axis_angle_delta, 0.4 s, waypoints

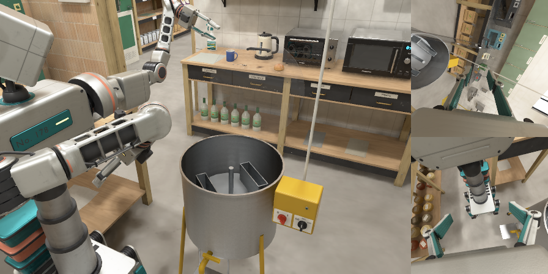R 375 20 1203, -64 0 -77, 0 100 0, 144. L 296 847 1425, 92 -4 -40, 40 9 91, 44. Camera 973 -504 1748, -41 75 -51, 89 46 -3

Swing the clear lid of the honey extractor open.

done
